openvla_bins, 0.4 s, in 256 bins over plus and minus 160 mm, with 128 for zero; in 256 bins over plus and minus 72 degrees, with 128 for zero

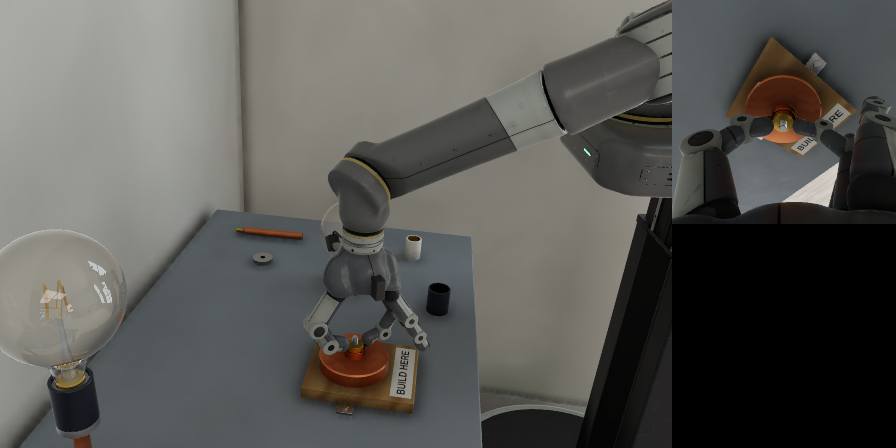R 31 188 983, -4 90 44, 91 -15 38, 22, tips 0 -25 157, 30 108 170, 0 21 160, -30 102 174. Base. Camera 656, 4 -90 -44

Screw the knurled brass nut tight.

128 128 129 129 98 113 57 128 125 129 128 138 120 128 131 129 128 140 120 128 128 128
